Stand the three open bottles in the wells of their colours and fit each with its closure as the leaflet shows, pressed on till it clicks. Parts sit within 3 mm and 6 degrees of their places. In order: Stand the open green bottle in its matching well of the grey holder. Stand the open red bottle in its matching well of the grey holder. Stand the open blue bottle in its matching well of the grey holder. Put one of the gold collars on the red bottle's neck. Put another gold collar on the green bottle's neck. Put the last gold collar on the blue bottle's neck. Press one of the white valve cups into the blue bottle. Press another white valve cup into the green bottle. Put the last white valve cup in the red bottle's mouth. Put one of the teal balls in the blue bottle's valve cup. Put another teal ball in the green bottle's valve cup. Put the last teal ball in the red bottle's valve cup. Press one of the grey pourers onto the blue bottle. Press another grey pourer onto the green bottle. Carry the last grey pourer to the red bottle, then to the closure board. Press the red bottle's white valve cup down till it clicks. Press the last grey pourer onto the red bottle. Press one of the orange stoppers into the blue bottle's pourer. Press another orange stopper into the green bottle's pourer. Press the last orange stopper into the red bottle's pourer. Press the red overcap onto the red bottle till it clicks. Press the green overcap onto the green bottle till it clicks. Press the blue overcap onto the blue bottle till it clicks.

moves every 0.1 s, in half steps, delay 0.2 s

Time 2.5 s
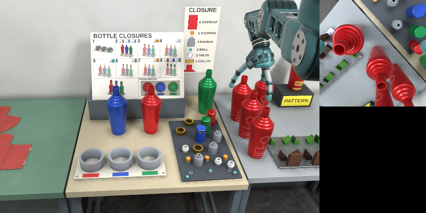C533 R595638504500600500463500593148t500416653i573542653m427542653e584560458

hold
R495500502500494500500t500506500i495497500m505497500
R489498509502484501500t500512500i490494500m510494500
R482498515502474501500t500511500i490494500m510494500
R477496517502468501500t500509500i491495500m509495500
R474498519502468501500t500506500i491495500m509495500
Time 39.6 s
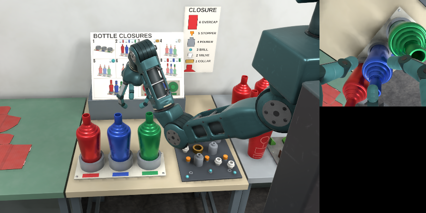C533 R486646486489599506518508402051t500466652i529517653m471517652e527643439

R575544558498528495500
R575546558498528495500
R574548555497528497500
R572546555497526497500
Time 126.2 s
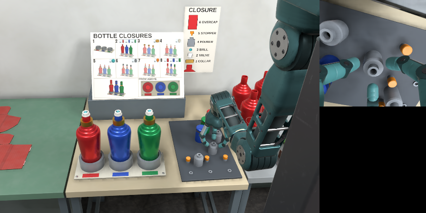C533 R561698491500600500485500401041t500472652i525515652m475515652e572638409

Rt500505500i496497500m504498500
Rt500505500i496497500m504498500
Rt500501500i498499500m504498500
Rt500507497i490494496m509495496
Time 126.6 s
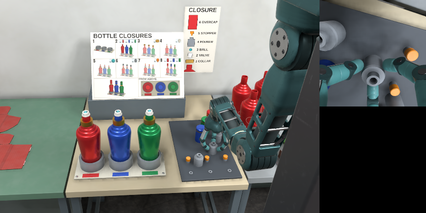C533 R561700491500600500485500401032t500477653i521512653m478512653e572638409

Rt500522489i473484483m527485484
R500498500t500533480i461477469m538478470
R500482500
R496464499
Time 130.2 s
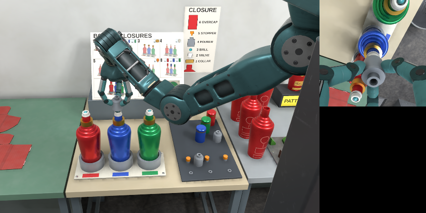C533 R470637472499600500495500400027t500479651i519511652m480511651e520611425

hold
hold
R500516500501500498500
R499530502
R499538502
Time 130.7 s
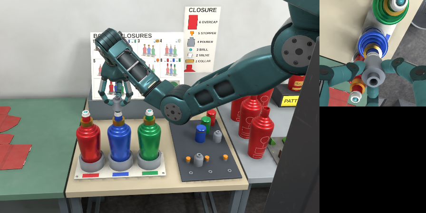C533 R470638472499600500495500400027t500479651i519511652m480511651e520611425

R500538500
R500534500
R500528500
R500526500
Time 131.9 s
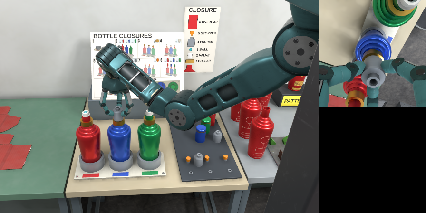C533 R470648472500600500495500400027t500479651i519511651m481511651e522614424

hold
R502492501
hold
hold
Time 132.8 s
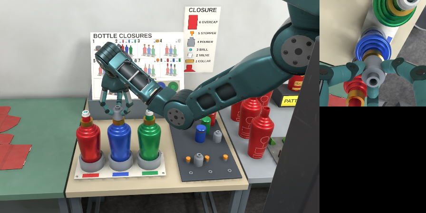C533 R470647472500600500495500400027t500479651i519511651m480511651e522614424

R502500501t500499500i501500500m499501500
Rt500499499i501501499m499501499
R499496502t500495499i504502499m497502499
R500478500t500493500i505503500m495503500
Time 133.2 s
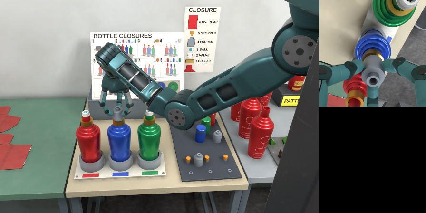C533 R470648472500600500495500400033t500476652i522513652m478513652e522614424

R503460499t500495501i505503500
R504454499t500497501i502501501m498501501
R509456499t500499501
R532470499
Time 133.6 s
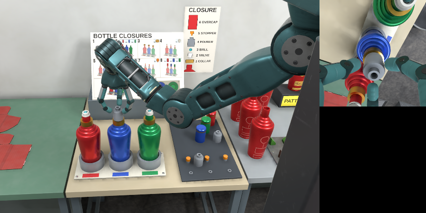C533 R470641472500600500495500400044t500470652i527515652m474515652e521612425

R558486497
R582500495
R597508494
R602518493
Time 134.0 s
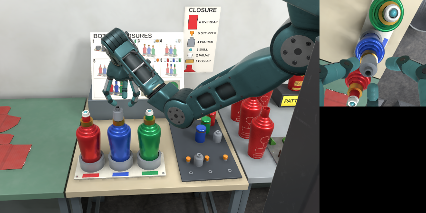C533 R479636471500600500495500400044t500469652i526515652m474515652e526617424

R600528492499498497500
R596542493
R589552495
R584562497501498498500
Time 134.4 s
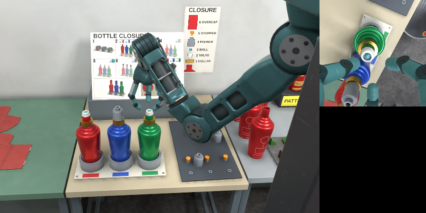C533 R501641470500600500496500400044t500469652i526515652m474515652e542628420

R578568500
R573572502500498500500
R568574505500498500500
R568578507500498500500
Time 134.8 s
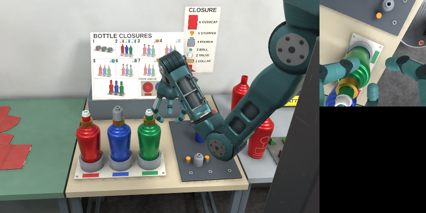C533 R519655470501600500497500400044t500469652i526515652m474515652e558635412

R567580508500496500500
R567578508
R565576508503496499500
R557566507
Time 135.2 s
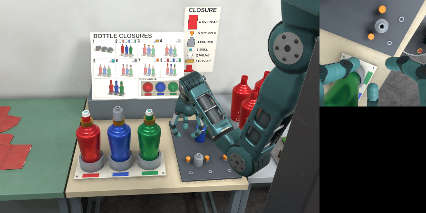C533 R536674471500600499500499400044t500469652i526515652m474515652e569638402

R543552504500498500500
R525530502
hold
hold
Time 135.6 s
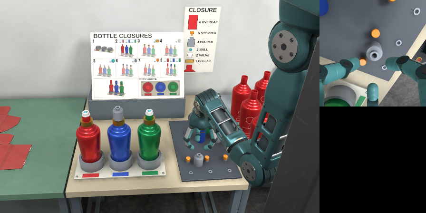C533 R545686473500600499501499400044t500469652i526515652m474515652e573639397

hold
R500522500
R500546500502500501500
R500554500
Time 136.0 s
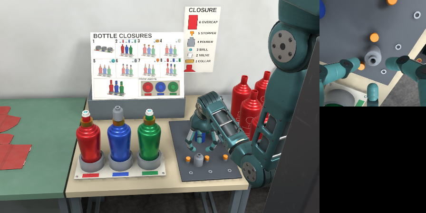C533 R545688473500600500501500400044t500469652i526515652m474515652e574639396

R498548499t500503500i498499500m502499500
R498538499t500505500i496498500m504498500
R500528500t500505500i496498500
R500516500t500505500i496498500m504498500
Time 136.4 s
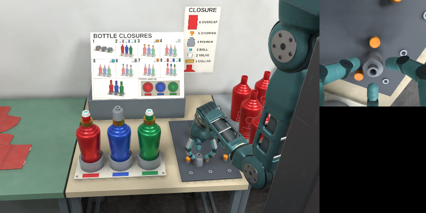C533 R545697472500600500501500400042t500471652i526515652m475515652e574639395

Rt500505500i496497500m504498500
Rt500505500i496498500m504498500
Rt500500499i499500500m502499500
Rt500514494i482490491m517490491
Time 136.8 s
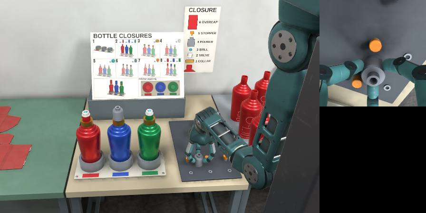C533 R545700472500600501501501400032t500477653i522512653m479512653e574639395

Rt500527484i466481476m533481476
R500496500t500537476i457475462m542476462
R500480500m541476464
R497458501t500530482i463479471m536479472
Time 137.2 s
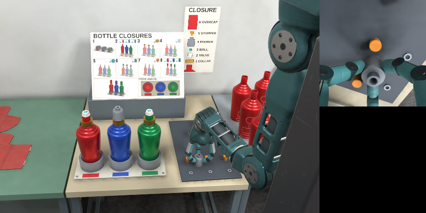C533 R545700472500600500501500400028t500479651i520511652m481511651e574639395

R489434502500498500500t500525486i468482478m531482479
R476418502500494500500
R466412501498494499500t500527485i466481476m533481477
R460412501498494499500t500530482i463479471m536479472
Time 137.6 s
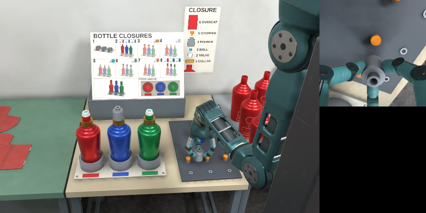C533 R543689473500600501502501400027t500479651i520511652m481511651e573639397

R454410503500492500500t500533479i460477466m539477467
R451412502498490499500t500534477i458476463m541477465
R448414503498492499500
R446416502500492500500t500534478
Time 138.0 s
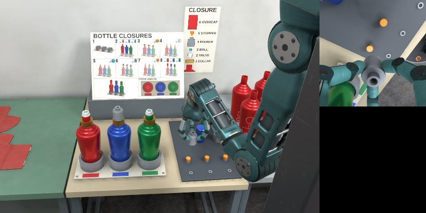C533 R534669473500600501508501400027t500479651i520511652m481511651e567638405

R444418502500490500500
R440420502498490499500
R435422503497490501500
R433430504497490501500
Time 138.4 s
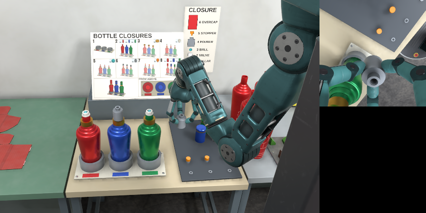C533 R522651473500600501515501401027t500479651i520511652m481511651e556634417

R429446503500490500500
R427464502500490500500
R432486502500492500500
R442502501499494502500
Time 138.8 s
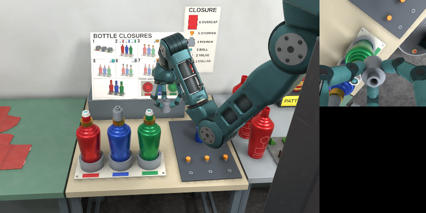C533 R507638474500600501523501403027t500479651i520511652m481511651e542626425

R466506501
hold
hold
hold
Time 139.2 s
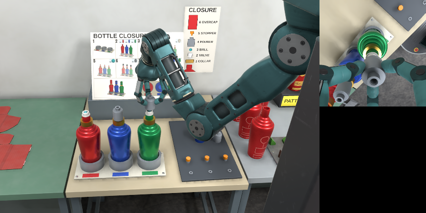C533 R497637474500600500526500403027t500479651i520511652m481511651e538624425

hold
R500516500
R499532502
R502538501
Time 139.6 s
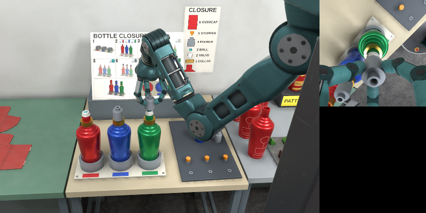C533 R497637474499600500526501403027t500479651i520511652m481511651e539625425

R502538501
R500534500500500500500
R500528500
R500526500t500532480i460477466m539478468
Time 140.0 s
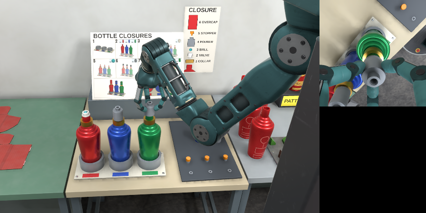C533 R497647474500600500526500403027t500479651i520511652m481511651e542627422

R500524500t500526485i465480474m534481476
R500526500t500527485m535481475
R501522503t500531481i462478470m538478470
R501514503t500534478i459476465m541476465
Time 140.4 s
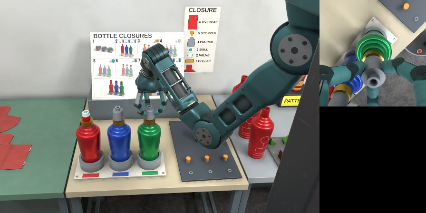C533 R497648474499600501526501403027t500479651i519511651m481511651e543628421

R500506500
R500500500499500497500
R502492501
R502492501
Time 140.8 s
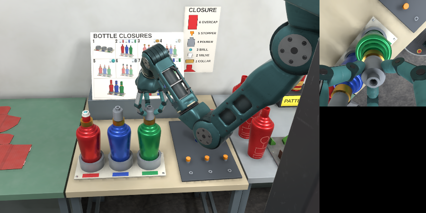C533 R497648474500600500526500403027t500479651i519511651m481511651e543628421

hold
hold
hold
hold
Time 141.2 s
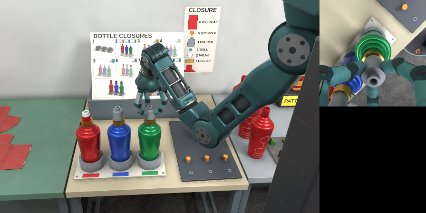C533 R497648474500600500526500403027t500479651i519511651m481511651e543628422

R498500499t500527485i466481476m533481476
R500504500t500510496i487493494m513493494
Rt500499500i500500501m500500501
Rt500499500i501500500m499500500
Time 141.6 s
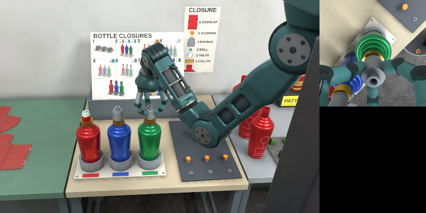C533 R497648474500600500526500403027t500479651i520511651m481511651e543628421

R500500500t500499500i501501500m499501500
R499496502t500499499i501501499m499501499
R500478500t500495500i504502500m497502500
R502460501t500494500i505503500m496503500
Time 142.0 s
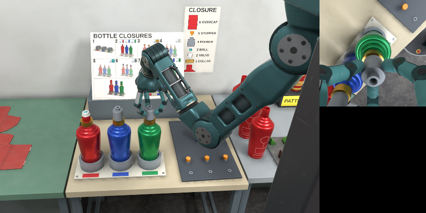C533 R497648474500600500526500403033t500476652i522513652m478513652e542627422

R504452499t500495501i504502500m496502500
R510454501498504499500t500497501
R534470505498512499500
R559490512500520500500m499500501
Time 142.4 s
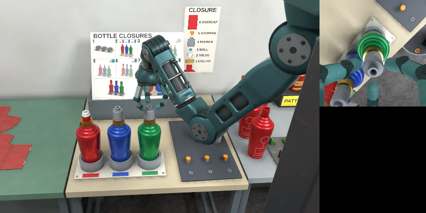C533 R498639474500600500526500403043t500471652i526515652m474515652e539625425

R576512520500528500500i500500501
R579528528500534500500
R575540533501536498500
R569548534501536498500
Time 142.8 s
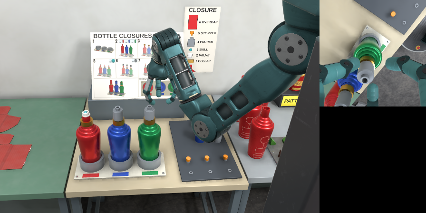C533 R511639478500600500509500400045t500470652i527515652m473516653e546627426

R566554536499536497500
R565554538500536500500
R565554538500536500500
R566554536501536498500
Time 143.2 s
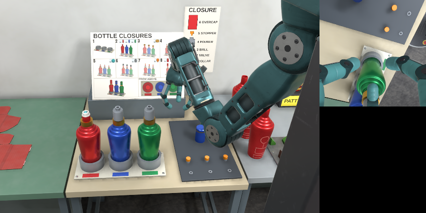C533 R526649485500600499481499402045t500470652i527515653m473516653e554630425

R564554535503536499500
R564554535503536499500
R564554535500536500500
R563554537500536500500
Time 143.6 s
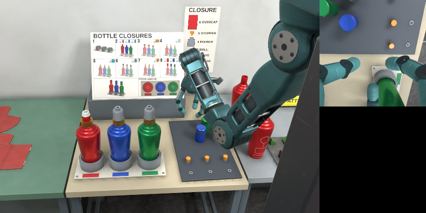C533 R540661494500600500455500411045t500470652i527515653m473516653e560632425

R563554537503536499500
R563554537503536499500
R563554537501536498500
R562552534500534500500
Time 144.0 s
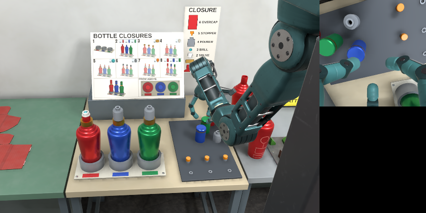C533 R556675503500600499430500429045t500470652i527515653m473516653e564631429

R555544532502530501500
R543536523503524499500
R523520512501514498500
hold
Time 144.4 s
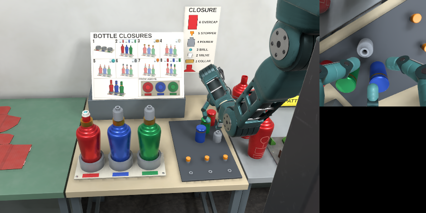C533 R567684509499600499416499445045t500470652i527515653m473516653e566628436

hold
hold
R500500500
hold
